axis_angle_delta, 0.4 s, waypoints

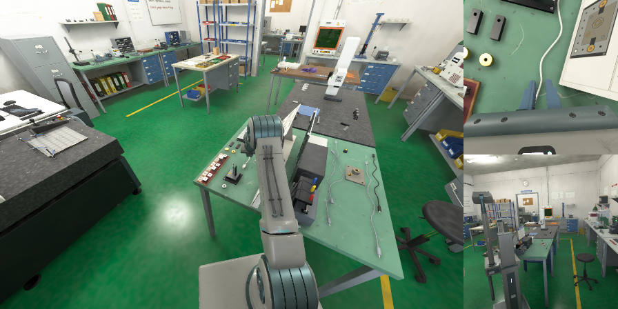R 744 -112 50, 41 -13 -90, -30 -96 1, 16. Base. Head -10 42. Camera 6 136 748, 73 -13 -67, -17 -98 0

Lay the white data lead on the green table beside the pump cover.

position: 0.2 -0.1 -3.7; rotation: 0.53 0.01 -0.85 0.6
base: 0.0 0.0 0.0
